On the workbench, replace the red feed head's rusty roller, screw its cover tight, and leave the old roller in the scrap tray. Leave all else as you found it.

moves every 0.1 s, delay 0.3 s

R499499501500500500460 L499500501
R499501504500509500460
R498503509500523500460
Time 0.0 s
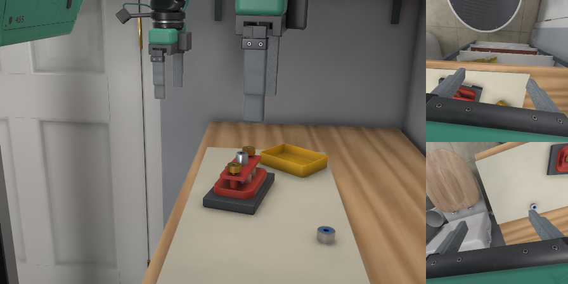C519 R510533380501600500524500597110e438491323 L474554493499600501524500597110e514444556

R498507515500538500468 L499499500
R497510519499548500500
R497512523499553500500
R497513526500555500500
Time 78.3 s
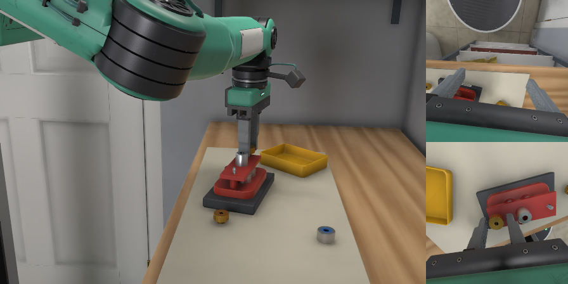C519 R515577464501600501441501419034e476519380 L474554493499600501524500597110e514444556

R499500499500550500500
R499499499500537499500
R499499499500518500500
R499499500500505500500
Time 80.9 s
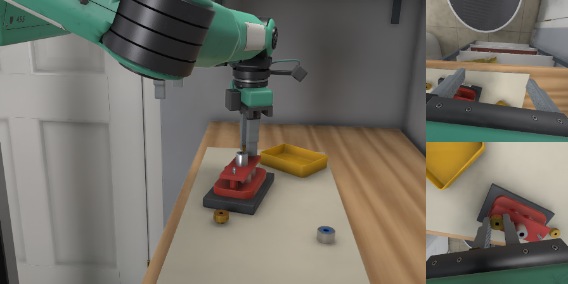C519 R515577465500600501544500410022e481508379 L474554493499600501524500597110e514444556

R498499499500444500500
R498499499500444500500
R498498499500444500500
R498498499500445500500
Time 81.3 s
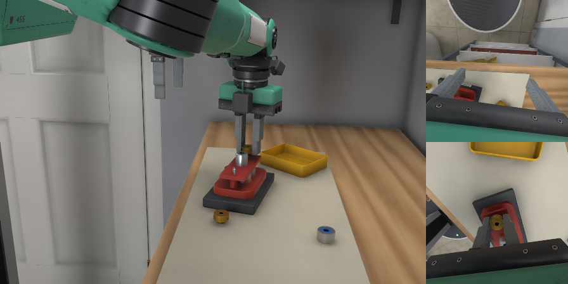C519 R515577465500600501595500470022e483503379 L474554493499600501524500597110e514444556

R498497499500445500500
R498497499500444500500
R498496499500444500500
R498496499500448500500
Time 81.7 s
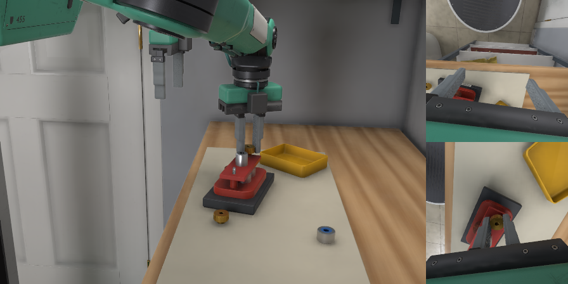C519 R515577465500600501589499547022e484498380 L474554493499600501524500597110e514444556

R499496499500454500500
R499496499500471500500
hold
hold
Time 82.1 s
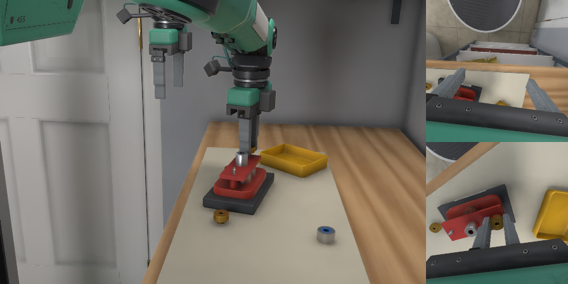C519 R515577465500600501531499595022e485494381 L475554493499600501524500597110e514444556

hold
R499496499500487499500
R499496499500474499500
R499496499500465500500
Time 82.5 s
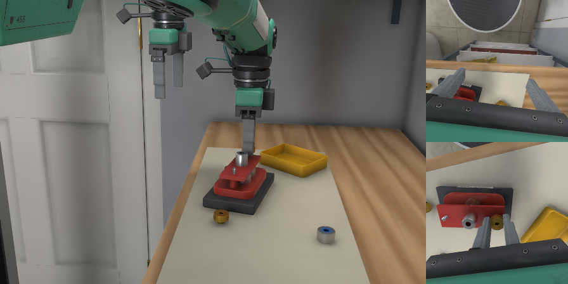C519 R515577465500600501515499599022e486494381 L474554493499600501524500597110e514444556

R499496499500461500500
R499496499500459500500
R499496500500459500500
R499496500500461500500
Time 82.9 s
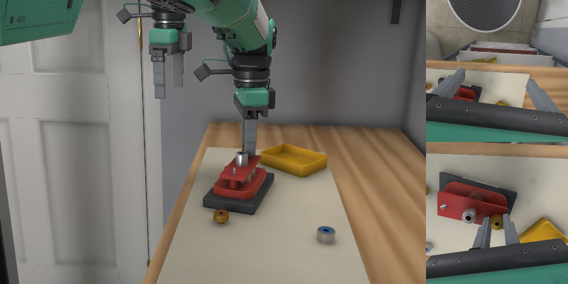C519 R515577465500600501477500597022e486492381 L474554493499600501524500597110e514444556

R498499499500465500500
R499499499500478500500
hold
hold
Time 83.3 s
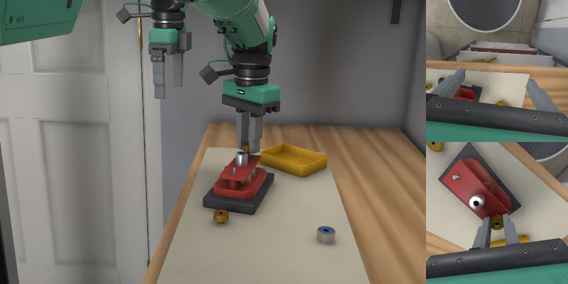C519 R515576465500600500428500569022e487490382 L474554493499600501524500597110e514444556

hold
R498496500
R498492500
R499489499
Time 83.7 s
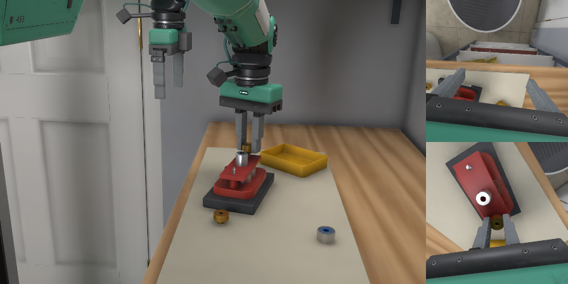C519 R515576465500600500420500560022e487489382 L474554493499600501524500597110e514444556

R499488501500501500500
R501489510500507500500
R503492521500514500500
R504506531500517500500
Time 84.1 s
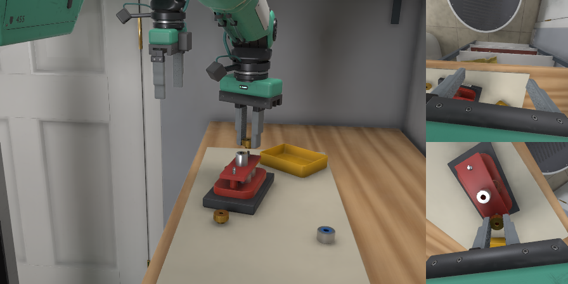C519 R515572465500600501420500560022e487487382 L474554493499600501524500597110e514444556

R505522536500518499500
R504535531500518499500
R503539521501518499500
R501536509501518499500
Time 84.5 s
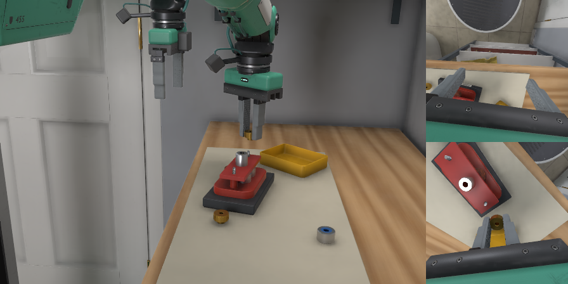C519 R517575476500600500435500576022e489491393 L474554493499600501524500597110e514444556

R500529503500517499500
R499519500500517500500
R499511500500516500500
R500504499500511499500
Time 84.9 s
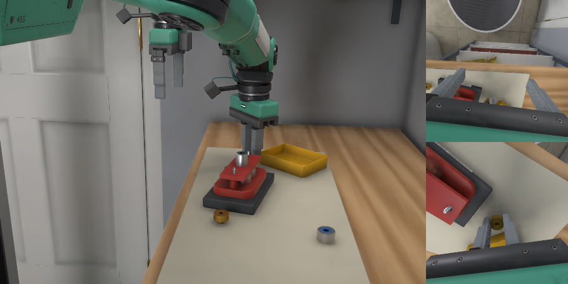C519 R519590482501600500457500590022e488501401 L474554493499600501524500597110e514444556

hold
hold
hold
R498500499501500500520
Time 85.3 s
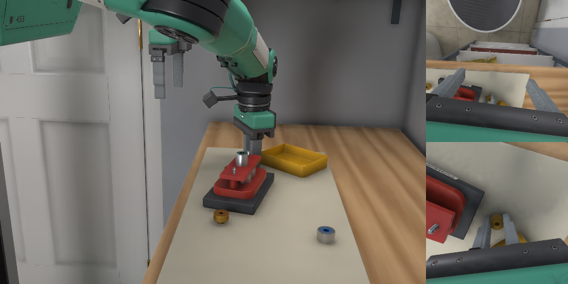C519 R519593482501600500472500596022e487503402 L474554493499600501524500597110e514444556

hold
hold
hold
hold
hold
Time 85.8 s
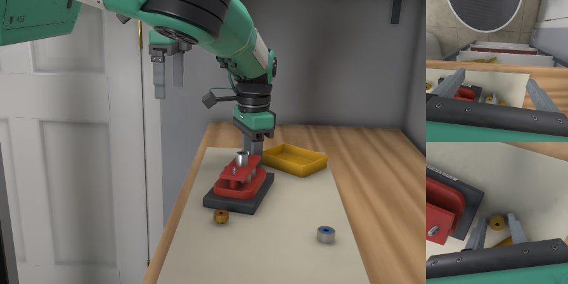C519 R519593482501600501472499596042e487504401 L474554493499600501524500597110e514444556

R499492500
R499485499500501500500
R499477499500506500500
R498472497500511500500
R497465493500514500500
R496461487500515500500
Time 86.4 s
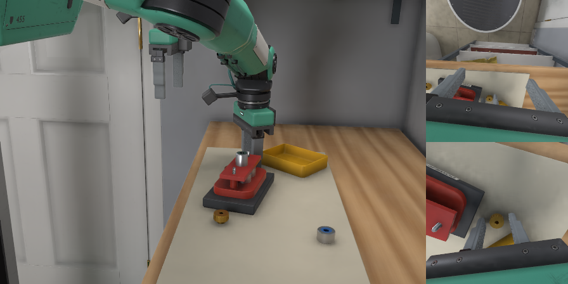C519 R519589482501600501473499596042e488501400 L474554493499600501524500597110e514444556

R494460477500515500500
R492466468500515501500
R490476460500515501500e494482459
R488487457500515500500
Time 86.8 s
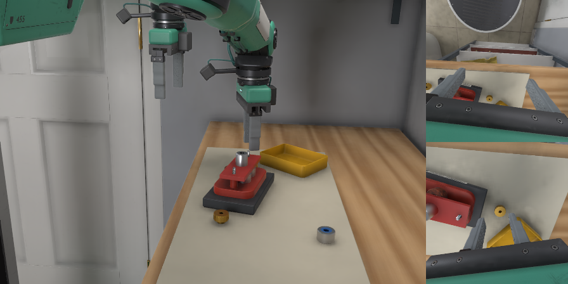C519 R518575479501600501493499600042e489492392 L474554493499600501524500597110e514444556

R489496460500515500500
R490503466500515500500
R493506475500514501500
R495507484500513500500
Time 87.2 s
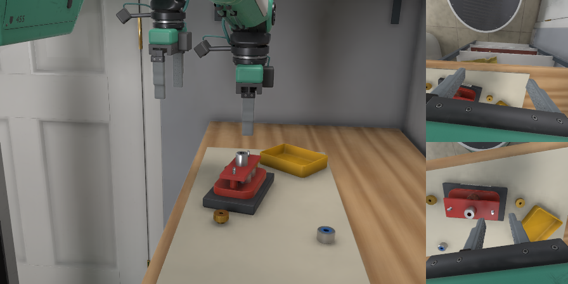C519 R513566463501600501514499599042e485487375 L474554493499600501524500597110e514444556

R497505492500509500500
hold
hold
hold
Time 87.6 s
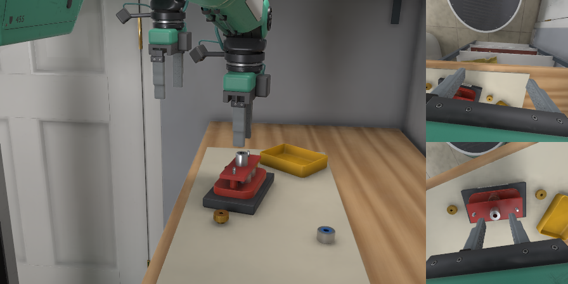C519 R511569454501600501533499594042e482488369 L474554493499600501524500597110e514444556

R499507500
R500515501
R500518500
R499515500
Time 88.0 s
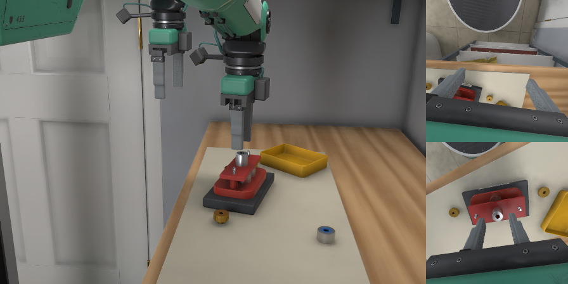C519 R511570453501600501535499594042e482489369 L474554493499600501524500597110e514444556

R498511500
R499506500
R499502499
hold
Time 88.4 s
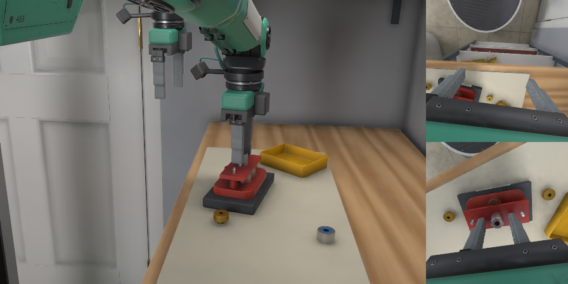C519 R511577454501600501535499594042e482493370 L474554493499600501524500597110e514444556

R499500500
R499499500499499500460
R499499500499499500460
R499499500500500500460
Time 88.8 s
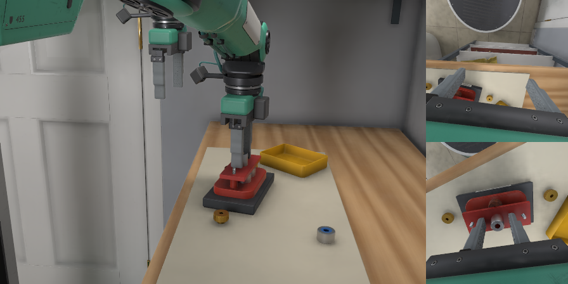C519 R511578454501600501535499594042e482493370 L474554493499600501524500597110e514444556

hold
hold
hold
hold
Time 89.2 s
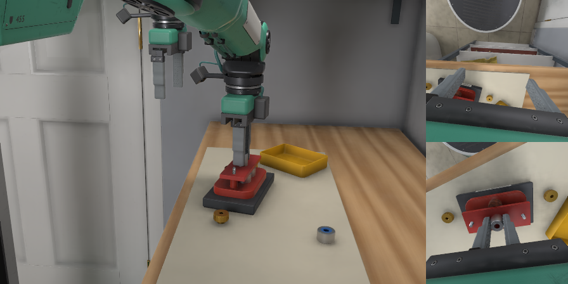C519 R511578454501600500534500594021e482493370 L474554493499600501524500597110e514444556

hold
R499493500
R499486500
R499479499
R500477499
R508481496
R518488493
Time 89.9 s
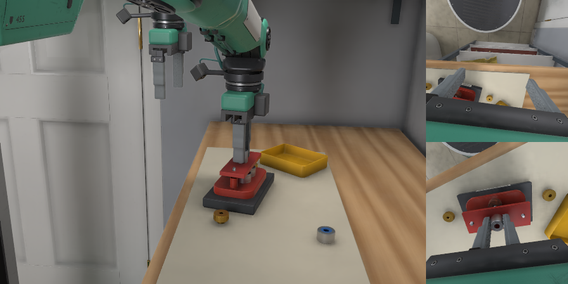C519 R511574454501600501534499594021e482491370 L474554493499600501524500597110e514444556

R528497489
R533506487
R531519488
R526528490
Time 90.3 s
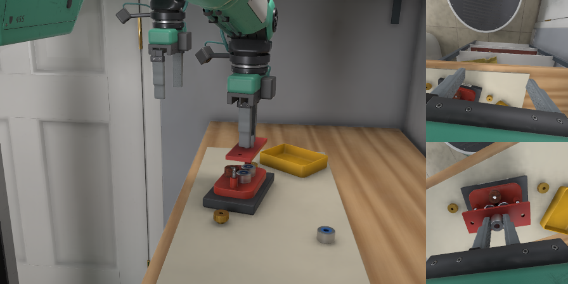C519 R516568452500600501534499594021e482488369 L474554493499600501524500597110e514444556

R518534493
R510535496
R504530498
R501523499
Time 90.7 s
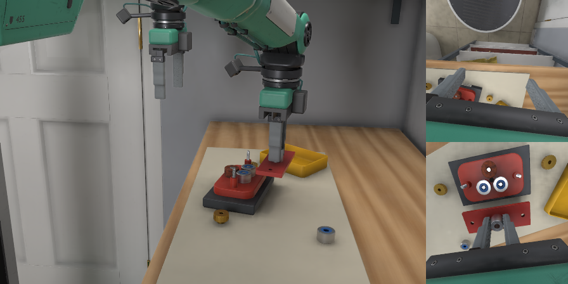C519 R528577447500600500535500594021e482494372 L474554493499600501524500597110e514444556

R499515500
R499509500
hold
hold
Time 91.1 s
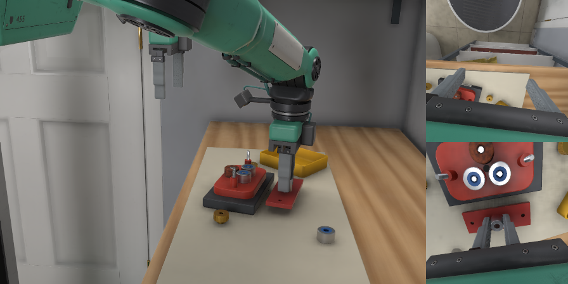C519 R530589446500600500534500594021e482500374 L474554493499600501524500597110e514444556

hold
R498500499500500500520
hold
R499499500
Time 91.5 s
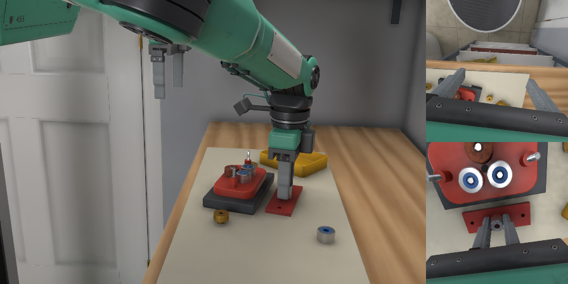C519 R531591446501600500534500594021e482501375 L474554493499600501524500597110e514444556

hold
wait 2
R499495499
R499491499
R499488500
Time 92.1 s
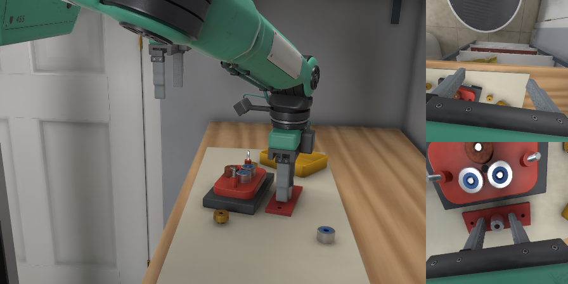C519 R531591446500600500534500594041e482501375 L474554493499600501524500597110e514444556

R498486500
R496482501
R492478502
R482476506
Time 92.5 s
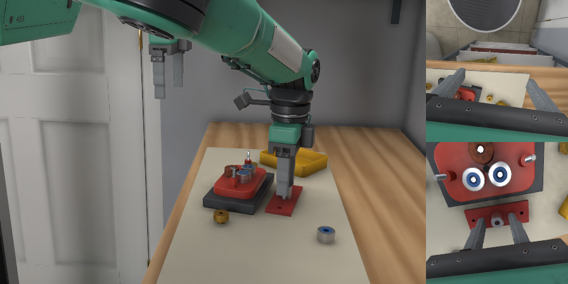C519 R530587446501600500534500594041e482498374 L474554493499600501524500597110e514444556

R472477509
R465482511
R462488512
R465494512
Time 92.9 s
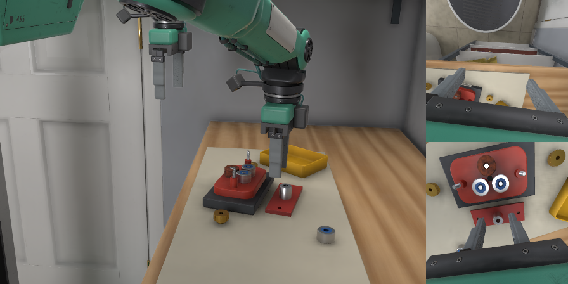C519 R524578448501600500534499594041e482493371 L474554493499600501524500597110e514444556

R470498510e501498501
R478502507
R485504505
R491503503
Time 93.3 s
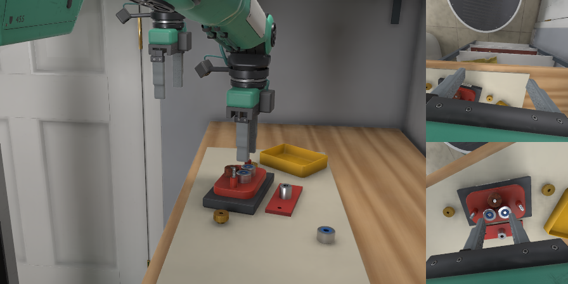C519 R510575454501600500534499594041e482492370 L474554493499600501524500597110e514444556

hold
hold
hold
R500507499
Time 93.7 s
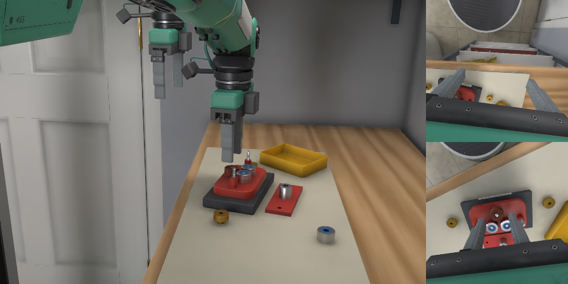C519 R506576455500600500534500594041e482492370 L474554493499600501524500597110e514444556

R500514499
R499517499
R499515500
R499511500
R499506500
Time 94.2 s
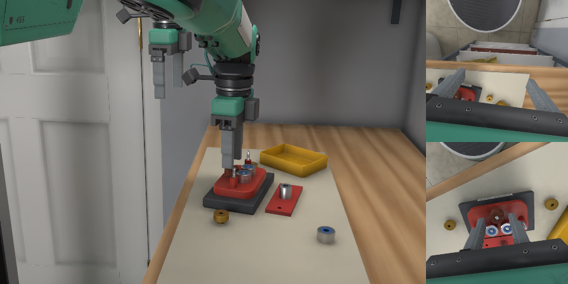C519 R507581455500600500534500594041e482495371 L474554493499600501524500597110e514444556

R499502499
hold
R499499499500500500460
R499499500500500500460
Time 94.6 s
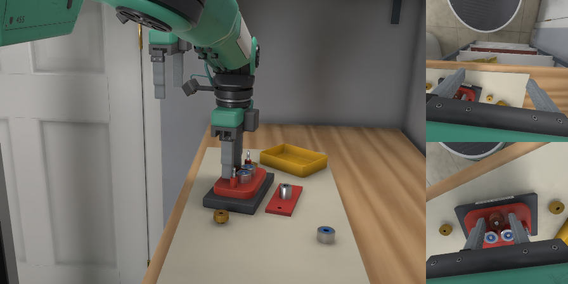C519 R507584455500600500534500594041e482497372 L474554493499600501524500597110e514444556

R499499500500500500469
hold
hold
hold
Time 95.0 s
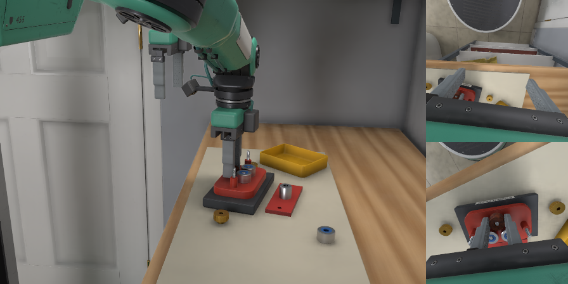C519 R507584455500600500534500594026e482497372 L474554493499600501524500597110e514444556

R499493500
R499486500
R499480499
R500477500
R503475505
R509478511
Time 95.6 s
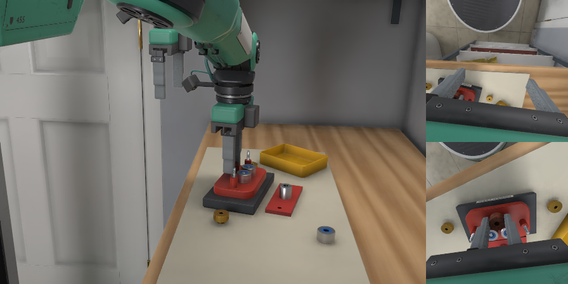C519 R507580455500600500534500594026e482495371 L474554493499600501524500597110e514444556

R519485520
R527493527
R531498533
R532502534501500499500
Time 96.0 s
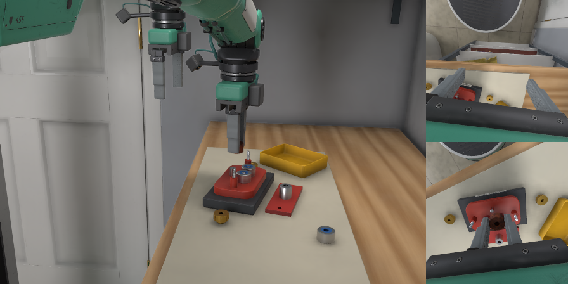C519 R511572459500600500534500594026e484491375 L474554493499600501524500597110e514444556

R532505534
R532508533
R532510532
R531513532500500499500
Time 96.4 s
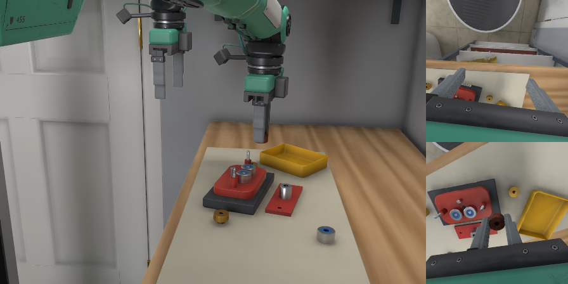C519 R525573473500600501534499594026e488493391 L474554493499600501524500597110e514444556

R527513528
R522513522
R515513514
R509511508
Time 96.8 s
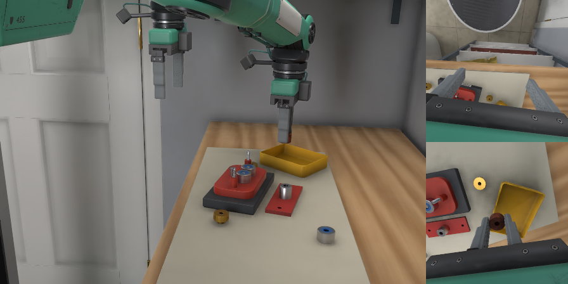C519 R538578486500600500535500594026e489498411 L474554494499600501524500597110e514444556

R503506503
hold
R499499499
hold
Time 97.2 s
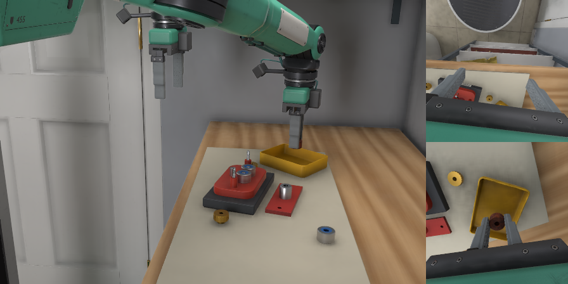C519 R543582490500600501534499594026e488501419 L474554493499600501524500597110e514444556

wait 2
R497508499
R496516498
R496519498
R498516499
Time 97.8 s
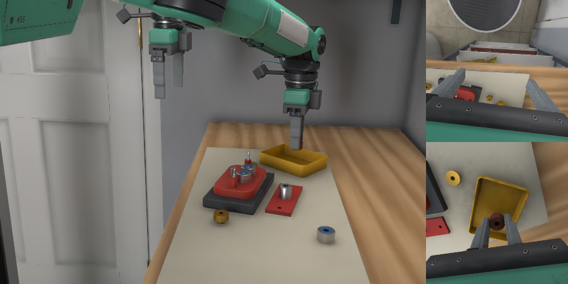C519 R543584490501600501534499594026e488501420 L474554493499600501524500597110e514444556

R499512500
R499508499
hold
hold
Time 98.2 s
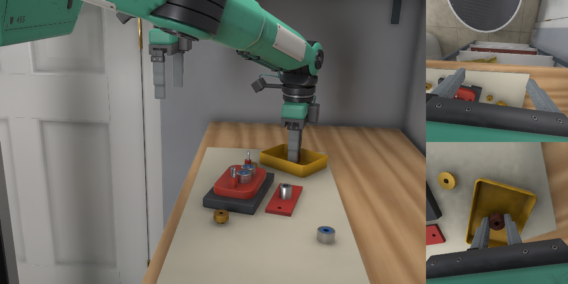C519 R543591490500600501534499594026e486506422 L474554493499600501524500597110e514444556

R499500499
hold
R499500499500500500511
hold
hold
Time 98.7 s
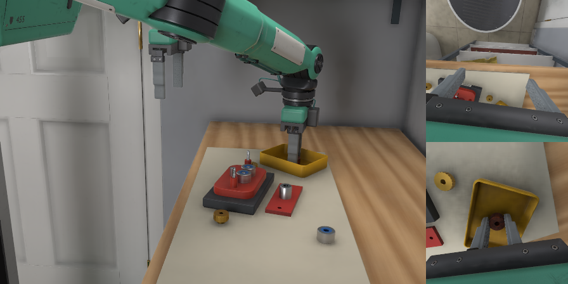C519 R543592490501600500534499594026e486506422 L474554493499600501524500597110e514444556

hold
hold
hold
hold
R498495499
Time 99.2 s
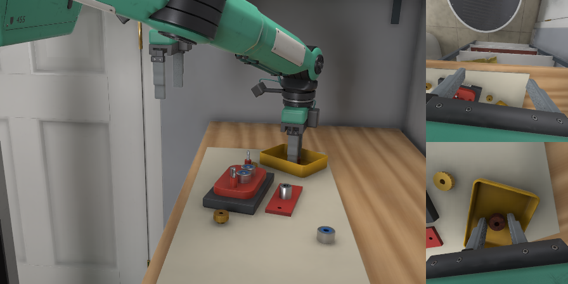C519 R543592490500600500534500594037e486506422 L474554493499600501524500597110e514444556

R498490499
R499486499
R499485498500500500505
R498486489
R499488477
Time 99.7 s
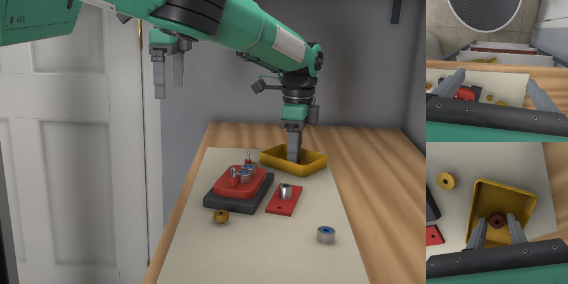C519 R543589490501600500534499594037e487504421 L474554493499600501524500597110e514444556

R500491463
R499494455
R500495450
R499496449
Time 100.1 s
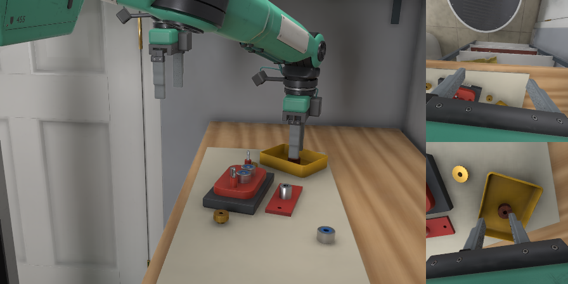C519 R542585482501600500534499594042e488501411 L474554494499600501524500597110e514444556

R499497448
R499498448
R500498448
R500499448
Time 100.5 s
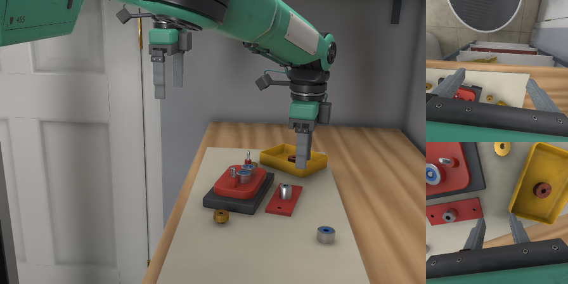C519 R542583461501600501534499594042e487498391 L474554493499600501524500597110e514444556

R499499448
R499500448
R500500448
R500501449
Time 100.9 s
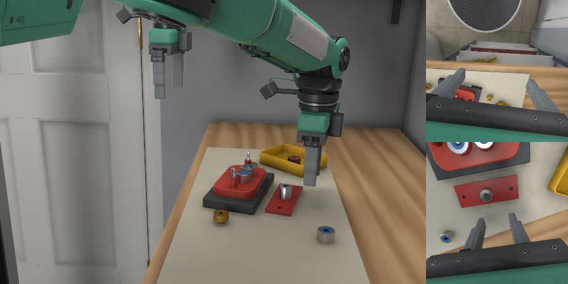C519 R542583439501600501534499594042e483496374 L474554493499600501524500597110e514444556

R500502455
R499502463
R499503473
R499503481
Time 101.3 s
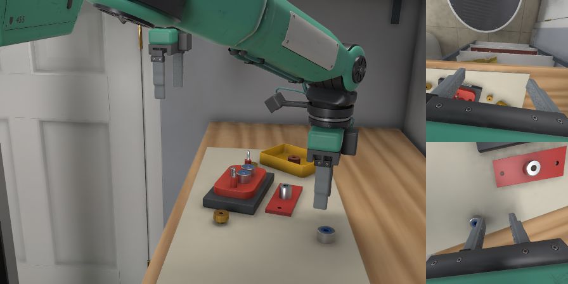C519 R542584419501600501534499594042e476495361 L474554493499600501524500597110e514444556

R499502490
hold
hold
hold
